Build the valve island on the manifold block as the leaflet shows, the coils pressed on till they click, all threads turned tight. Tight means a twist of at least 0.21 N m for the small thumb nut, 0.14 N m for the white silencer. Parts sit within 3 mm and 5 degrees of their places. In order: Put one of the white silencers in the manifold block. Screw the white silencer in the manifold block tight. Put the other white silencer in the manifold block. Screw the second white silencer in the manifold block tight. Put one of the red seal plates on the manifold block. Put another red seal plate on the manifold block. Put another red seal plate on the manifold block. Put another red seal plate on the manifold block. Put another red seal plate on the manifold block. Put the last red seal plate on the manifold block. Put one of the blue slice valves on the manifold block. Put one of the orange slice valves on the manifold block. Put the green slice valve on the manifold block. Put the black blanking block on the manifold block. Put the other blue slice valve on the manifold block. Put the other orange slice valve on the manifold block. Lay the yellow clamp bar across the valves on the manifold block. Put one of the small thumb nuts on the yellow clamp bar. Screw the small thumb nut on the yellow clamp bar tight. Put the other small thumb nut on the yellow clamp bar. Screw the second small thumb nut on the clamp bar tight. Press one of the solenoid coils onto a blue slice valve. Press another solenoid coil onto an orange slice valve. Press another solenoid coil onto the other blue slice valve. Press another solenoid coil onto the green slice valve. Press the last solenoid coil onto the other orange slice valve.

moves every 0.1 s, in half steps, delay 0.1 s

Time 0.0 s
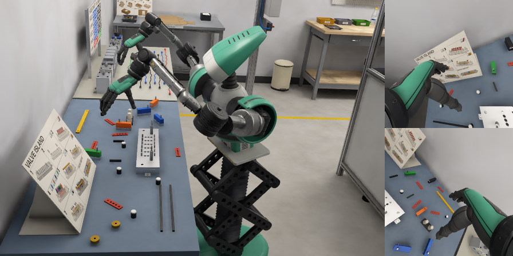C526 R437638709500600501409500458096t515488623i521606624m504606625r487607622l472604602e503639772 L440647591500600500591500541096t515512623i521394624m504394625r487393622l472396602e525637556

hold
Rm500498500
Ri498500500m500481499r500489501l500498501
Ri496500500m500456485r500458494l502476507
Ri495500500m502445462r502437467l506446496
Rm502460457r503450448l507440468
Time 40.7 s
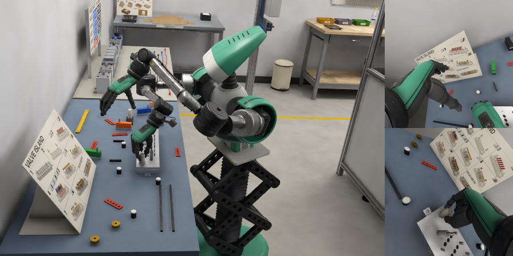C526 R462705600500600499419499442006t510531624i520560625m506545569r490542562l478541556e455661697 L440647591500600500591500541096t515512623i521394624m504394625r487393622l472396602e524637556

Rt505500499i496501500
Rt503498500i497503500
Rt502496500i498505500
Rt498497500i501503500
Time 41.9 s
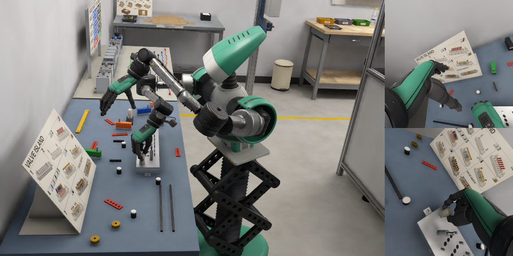C526 R462705600500600499419499442000t503537624i527556624m506545569r490542562l478541556e456661697 L440647591500600500591500541096t515512623i521394624m504394625r487393622l472396602e524637556

Rt515510498
Rt515511497i494488494
Rt515513495
Ri494486493
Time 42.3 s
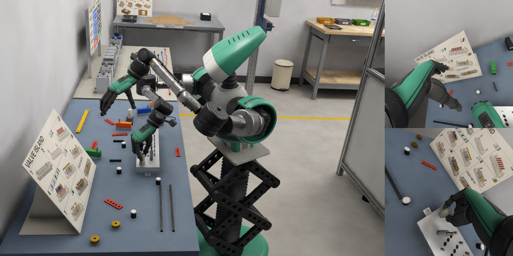C526 R462704600500600499419499442003t506534624i525558625m506545569r490542562l478541556e455660697 L440647591500600500591500541096t515512623i521394624m504394625r487393622l472396602e524637556

Rt513516494
Rt513518493i496484493
hold
hold
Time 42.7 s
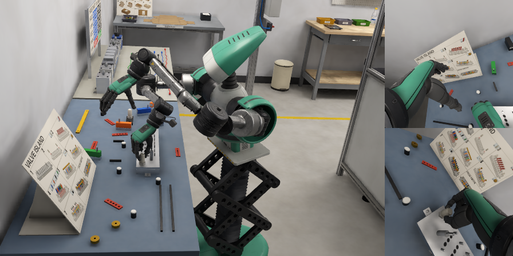C526 R462705600500600499419499442007t512531624i518561625m506545569r490542562l478541556e455661697 L440647591500600500591500541096t515512623i521394624m504394625r487393622l472396602e524637556

Rt503499500i498502500
Rt502496500i499505500
Rt500496499
Rt495498499i505502499
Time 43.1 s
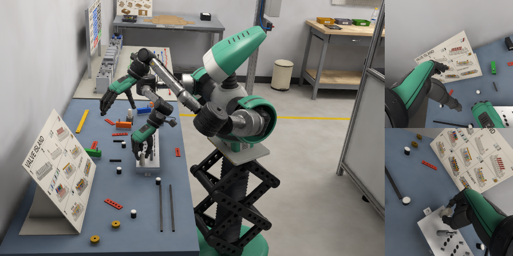C526 R462705600500600499419499442012t516528624i515565625m506545569r490542562l478541556e455661697 L440647591500600500591500541096t515512623i521394624m504394625r487393622l472396602e524637556

Rt488501500i510498500
Rt485506500i513494500
Rt489508500i510493500
Rt499510500i503491499
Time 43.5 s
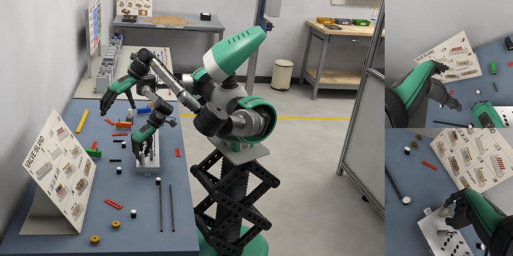C526 R462705600500600499419499442009t502530624i527562625m506545569r490542562l478541556e456661697 L440647591500600500591500541096t515512623i521394624m504394625r487393622l472396602e525637556

Rt508513499i495487497
Rt513516497i491484494
Rt515510498i493488495
Ri495488495
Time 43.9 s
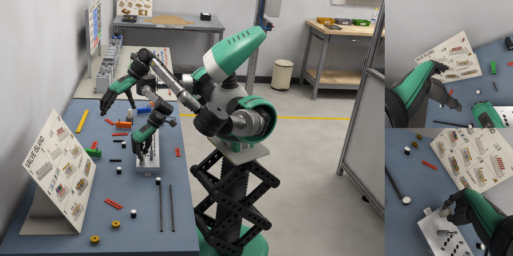C526 R462705600500600499419499442000t502537624i526556625m506545569r490542562l478541556e456661697 L440647591500600500591500541096t515512623i521394624m504394625r487393622l472396602e524637556

Rt515511497i496488495
Rt515513496i495488494
Rt514514495i494487493
Rt514516494i495485493
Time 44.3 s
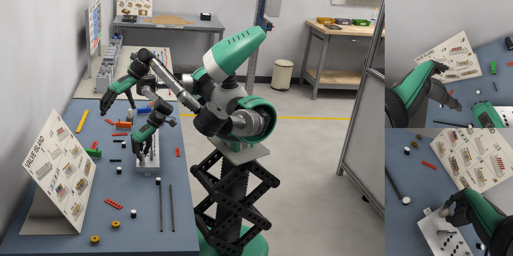C526 R462705600500600499419499442004t507533624i524559625m506545569r490542562l478541556e455661697 L440647591500600500591500541096t515512623i521394624m504394625r487393622l472396602e524637556

Rt513517493i496484493
Rt511519493
hold
Rt502500499i499501500
